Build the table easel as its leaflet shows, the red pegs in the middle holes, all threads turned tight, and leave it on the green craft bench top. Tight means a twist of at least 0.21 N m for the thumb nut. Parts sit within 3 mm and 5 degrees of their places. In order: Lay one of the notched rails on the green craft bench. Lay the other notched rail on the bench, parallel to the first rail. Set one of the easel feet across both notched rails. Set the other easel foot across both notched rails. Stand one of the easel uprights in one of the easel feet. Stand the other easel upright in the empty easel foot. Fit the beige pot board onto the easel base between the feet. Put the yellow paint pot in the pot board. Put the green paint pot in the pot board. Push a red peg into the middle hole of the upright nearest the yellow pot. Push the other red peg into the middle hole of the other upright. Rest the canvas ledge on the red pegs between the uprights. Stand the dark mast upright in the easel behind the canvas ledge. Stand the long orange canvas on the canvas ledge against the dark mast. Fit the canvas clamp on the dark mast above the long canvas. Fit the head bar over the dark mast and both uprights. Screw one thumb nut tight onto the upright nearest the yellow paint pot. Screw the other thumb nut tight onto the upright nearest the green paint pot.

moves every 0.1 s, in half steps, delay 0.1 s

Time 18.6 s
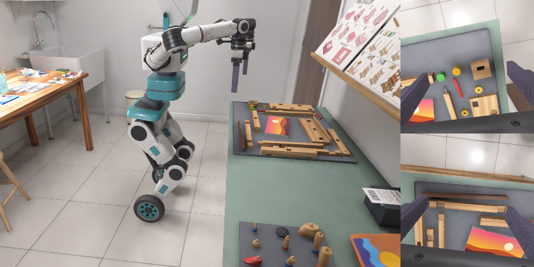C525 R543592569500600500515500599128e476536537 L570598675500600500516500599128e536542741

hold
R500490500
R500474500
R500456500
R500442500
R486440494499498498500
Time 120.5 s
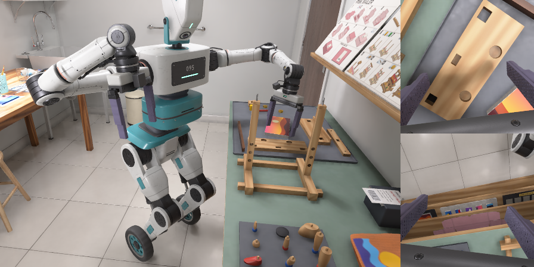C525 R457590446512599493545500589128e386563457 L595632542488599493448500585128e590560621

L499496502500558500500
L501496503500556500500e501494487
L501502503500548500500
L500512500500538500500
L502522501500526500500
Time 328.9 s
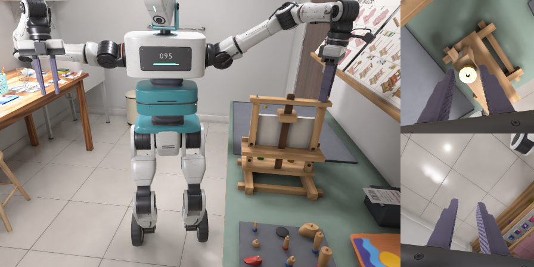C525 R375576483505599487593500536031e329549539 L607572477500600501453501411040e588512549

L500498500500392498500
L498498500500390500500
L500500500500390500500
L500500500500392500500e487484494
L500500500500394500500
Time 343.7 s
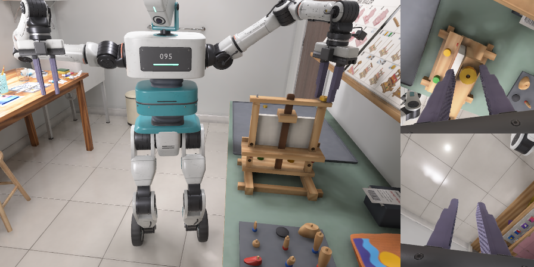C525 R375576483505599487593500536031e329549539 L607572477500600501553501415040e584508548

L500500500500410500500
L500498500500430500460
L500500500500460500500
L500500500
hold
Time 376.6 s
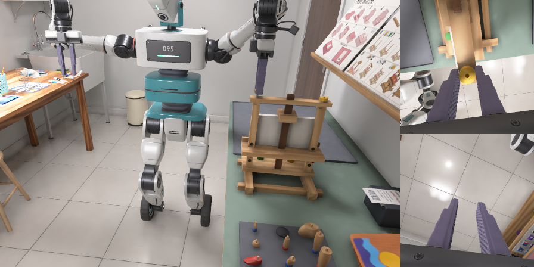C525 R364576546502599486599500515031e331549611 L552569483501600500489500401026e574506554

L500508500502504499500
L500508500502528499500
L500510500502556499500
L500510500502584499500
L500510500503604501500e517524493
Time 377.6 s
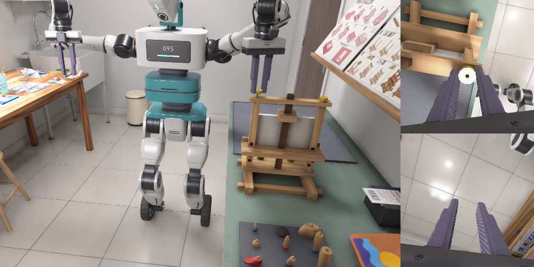C525 R364576546502599486599500515031e331549611 L552569483501600500401501488026e577512552

L503510501502612499500e510518493
L503510501503612501500e508518494
L503510501503612501500e507516495
L503510501502612499500e508516494
L503510501502612499500e508516492
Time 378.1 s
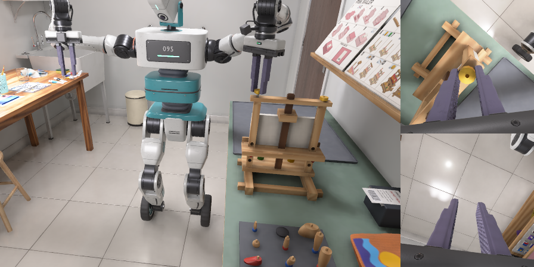C525 R364576546502599486599500515031e331549611 L552569483501600500442501581026e579516551

L504510500502612499500e506514493
L504510498502612499500e504514494
L502510499504612498500e501506497
L503510501504612500500
L503510501503612501500
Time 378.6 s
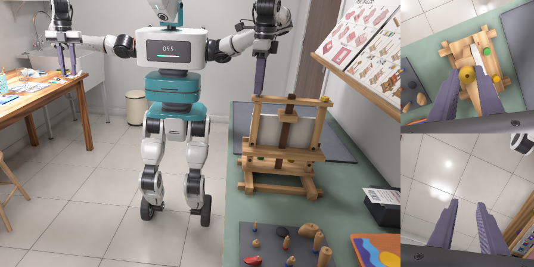C525 R364576546502599486599500515031e331549611 L552569483501600500542499591026e580519550

L504510500502612499500e501500502
L504510498502612499500e499496503
L502510499502608499500
L502510499502592499500
L503510501503572501500
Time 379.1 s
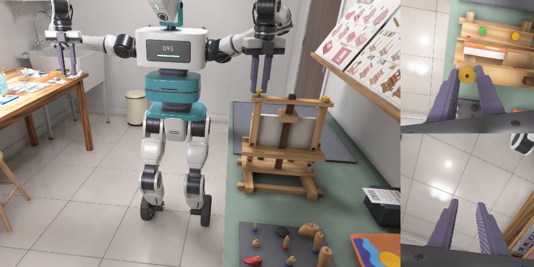C525 R364576546502599486599500515031e331549611 L552569483501600499599499511026e581518550

L502510499503542501500
L502510499502514499500
hold
hold
L502512499502500499514
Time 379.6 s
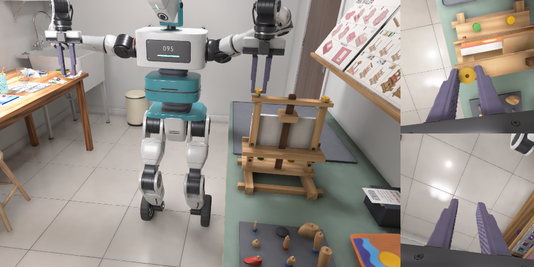C525 R364576546502599486599500515031e331549611 L552569483501600500599499485026e581519550

hold
hold
hold
L502504499
hold
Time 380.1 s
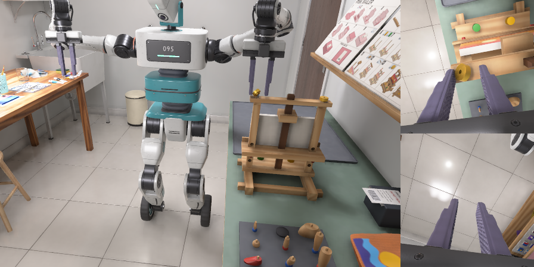C525 R364576546502599486599500515031e331549611 L552571483502600501599499485041e581519549

L500498500498484501500
L500500500498458501500
L500500500500430500500
L500500500500406500500e496494502
L500500500497392499500
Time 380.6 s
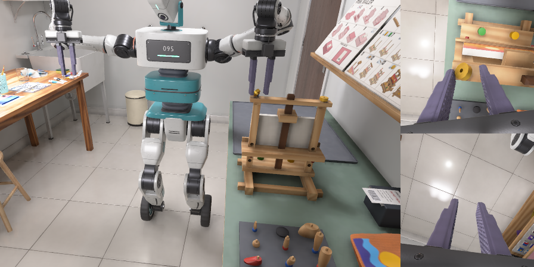C525 R364576546502599486599500515031e331549611 L552571483501600501597499525040e580518550

L500500500497390499500
L500498500500390500500e494490502
L500500500500388500500
L500502500498388501500
L500500500497388499500
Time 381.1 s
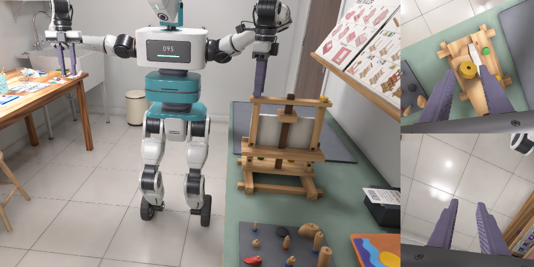C525 R364576546502599486599500515031e331549611 L553571483501600501526499597040e579515551

L500498500499390498500e493488503
L499500498498390501500
L500502500498388501500
L500500500499388498500
L498498501499390498500e489486505
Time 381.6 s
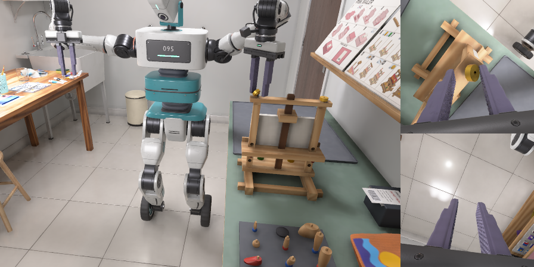C525 R364576546502599486599500515031e331549611 L553571483501600501428500569040e577511553

L500500500498390501500
L500500500498388501500
L500500500499388498500e494492502
L500500500499390498500
L502502499497390499500e503502501
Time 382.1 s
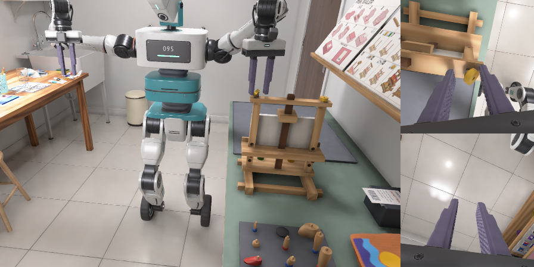C525 R364576546502599486599500515031e331549611 L552571483501600501404501471040e574507554

L500500500497388499500e503502501
L500500500500388500500e504504498
L499498498500388500500
L500500500499388498500e500502500
L500500500497390499500
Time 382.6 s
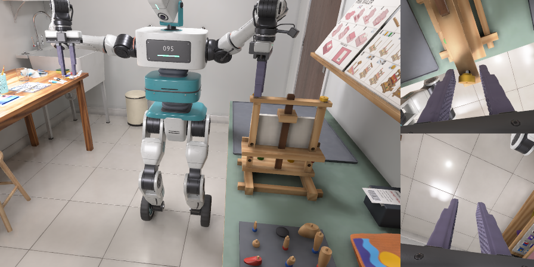C525 R364576546502599486599500515031e331549611 L553571483501600501480501402040e574507554

L500502500498390501500e503504501
L500498500500398500500e502502499
L500500500500416500500
L500500500499444498460
L498500501500476500500
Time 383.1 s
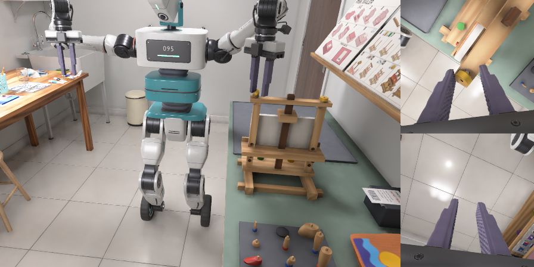C525 R364576546502599486599500515031e331549611 L552571483501600500565500424040e574506554

hold
hold
hold
hold
L504504498499516498500
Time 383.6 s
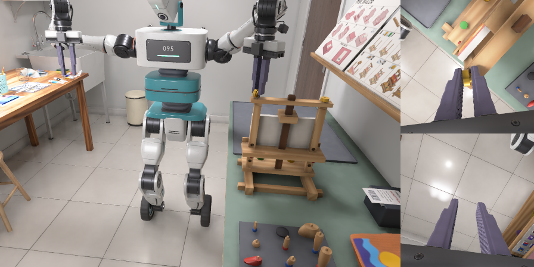C525 R364576546502599486599500515031e331549611 L552570483501600501569500428014e573506554

L504504498500542500500
L502504499500570500500
L502502499502596499500e515520494
L500502500502610499500
L499504498501612502500
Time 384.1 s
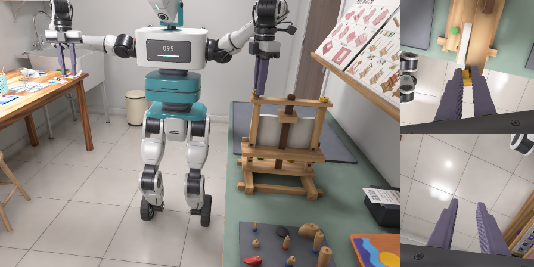C525 R364576546502599486599500515031e331549611 L553570483501600501515500401014e575508554

L499504498501612502500
L500502500502612499500e510520493
L498504501503612501500
L496504500503612501500
L497504499501614502500
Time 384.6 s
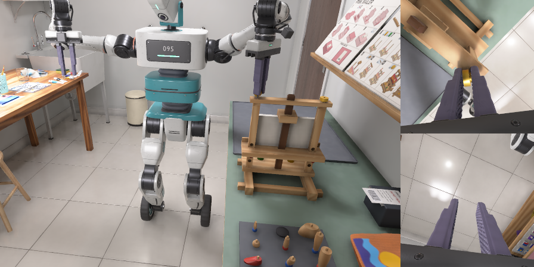C525 R364576546502599486599500515031e331549611 L553570483502600501422502438014e578513552

L498504501501614502500e511520495
L498504501503612501500
L497504499503612501500
L496504500503612501500e508516494
L496504502503612501500
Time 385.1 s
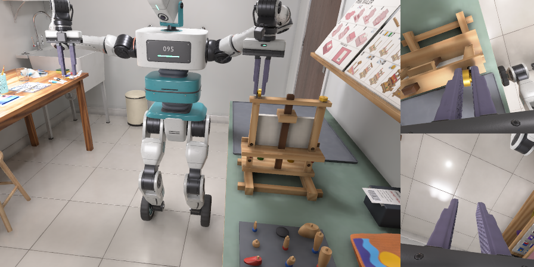C525 R364576546502599486599500515031e331549611 L553571483502600500408502539014e579516551

L496504500502614504500
L496504500503614503500
L496504502503612501500
L496504502503612501500
L499504503503612501500e499498503
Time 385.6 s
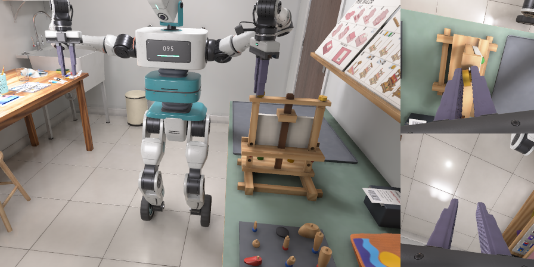C525 R364576546502599486599500515031e331549611 L552571482501600500490500599014e581519550

L501504502503612501500
L500504500502612499500
L500504500502612499500
L503504501502612499500e500494504
L503504501503612501500
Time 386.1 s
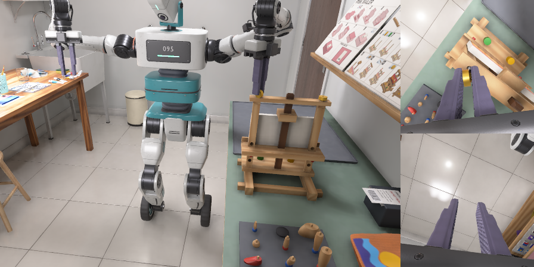C525 R364576546502599486599500515031e331549611 L552571482501600500582499557014e581519549

L505504502502602499500
L507504501502584499500
L507504501502556499500
L504504500501526497500
hold
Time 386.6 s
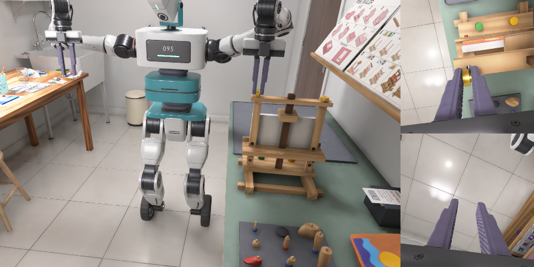C525 R364576546502599486599500515031e331549611 L552570483501600500599499485014e581519550

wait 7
L504504500
L503502501
L500500500
L498498501
L498492501
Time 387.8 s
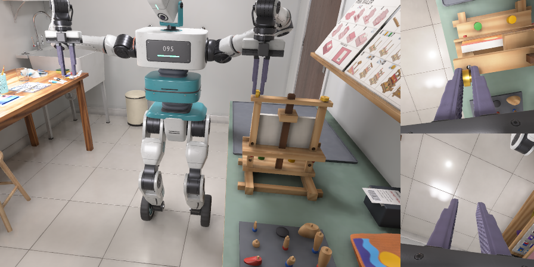C525 R364576546502599486599500515031e331549611 L552570483501600500599499485014e581519550

L498486501
L498482501
L498480501
L497470499
L499460498
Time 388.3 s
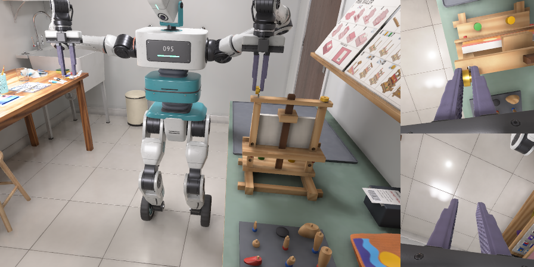C525 R364576546502599486599500515031e331549611 L551566483502600501599499485014e579517549

L500464500
L501476502e495498498
L500488500
hold
hold
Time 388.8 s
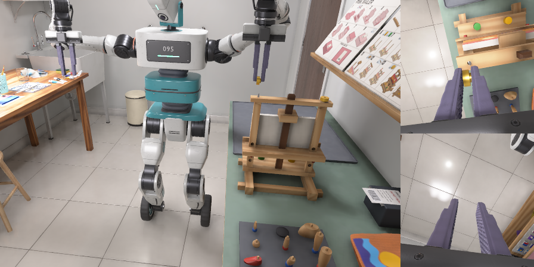C525 R364576546502599486599500515031e331549611 L551559483502600501599499485014e577515549

hold
L502490504
L505484511
L508504525
L512534538501498502500
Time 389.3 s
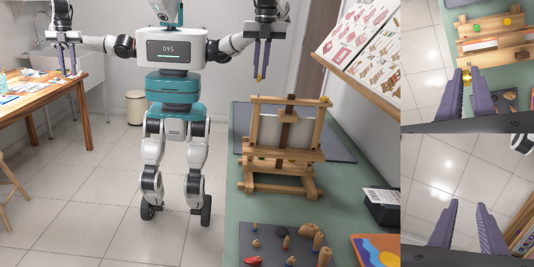C525 R364576546502599486599500515031e331549611 L552558486502600500599498485014e579515551

L517556549
L520570557
L521582565
L525590572500498500500
L525592574
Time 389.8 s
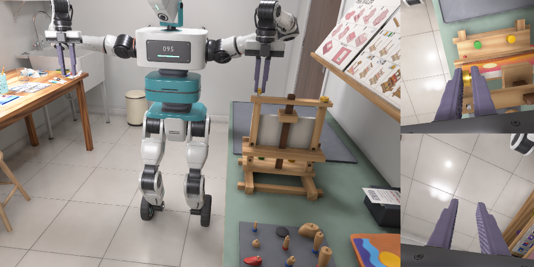C525 R364576546502599486599500515031e331549611 L557576500501600500599499486014e592525561

L526592576
L526594576503498501500
L524594575
L525594574
L526594576e511608580
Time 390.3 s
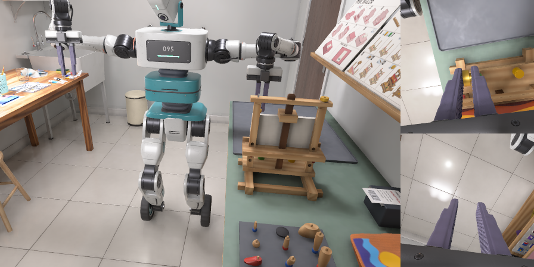C525 R364576546502599486599500515031e331549611 L564602521501600500599499488014e604550579

L525594574500498500500e498600590
L525594572e484592594
L518596556
L511596536
L506582519
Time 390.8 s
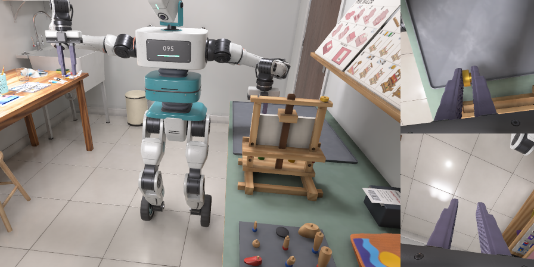C525 R364576546502599486599500515031e331549611 L570632539500600500599500488014e602578606

L502566506
L500548500
L500534500
L500516500
L500504500
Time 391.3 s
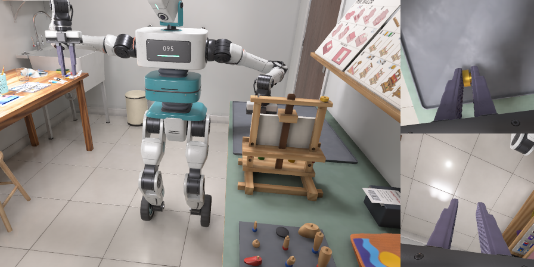C525 R364576546502599486599500515031e331549611 L571644540501600500599499488014e601580609

L500500500
hold
L500502500
L500514500
L500528500
L500526500
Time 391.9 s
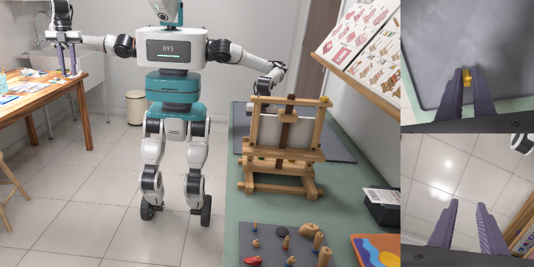C525 R364576546502599486599500515031e331549611 L571646540500600500599500488014e601580609

L500518500
L500514500
L500510500
hold
hold
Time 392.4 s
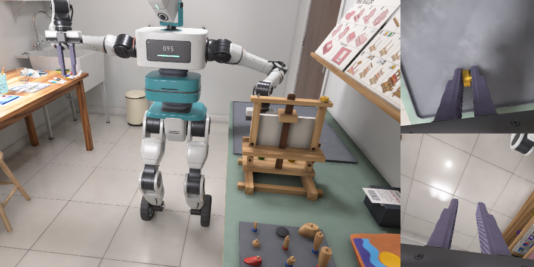C525 R364576546502599486599500515031e331549611 L571651540501600500599499488014e601580609

L500500500
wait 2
L500502500
L500502500501498502512
hold
L500500500500500500500
hold
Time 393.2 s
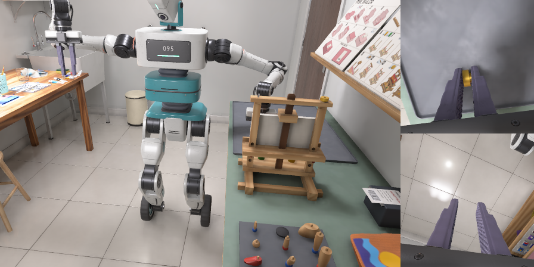C525 R364576546502599486599500515031e331549611 L571651540500600500599500489015e601580609

hold
hold
L500500500500500500504
hold
L500492500
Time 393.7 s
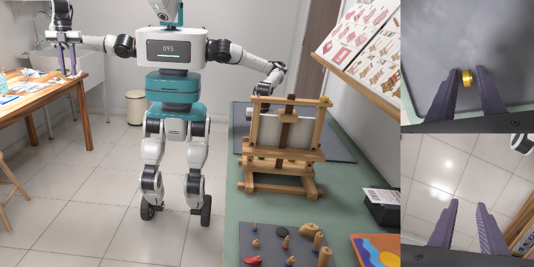C525 R364576546502599486599500515031e331549611 L571651540500600500599500489030e601580609

L500478500
L500462500
L500452500
L500452500
L500460500
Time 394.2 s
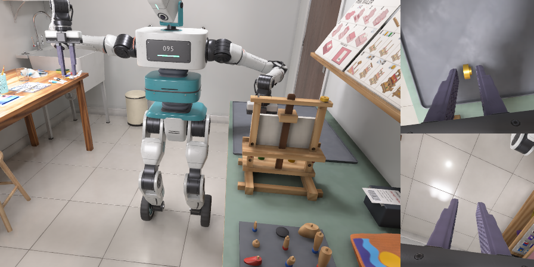C525 R364576546502599486599500515031e331549611 L571642540500600500599500489030e601580609

L500474500
hold
L500498500
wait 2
R500496500 L500496500
R500482500e500484500 L500484500e502480499
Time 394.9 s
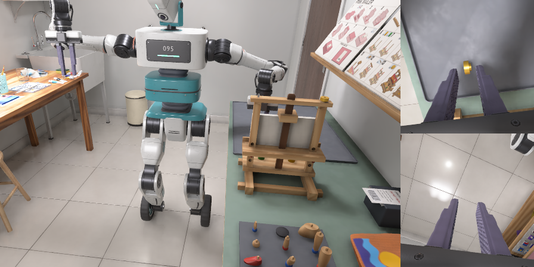C525 R364576546502599486599500515031e331549611 L571637540500600500599500489030e601579608

R500466500e500466500 L500466500e502462499
R500454500e499456498 L500454500e500456500
R500450500e501452497 L500450500e499456498
R500452500e500454500 L500452500e500456500
R500456500e500458500 L500456500e500456500
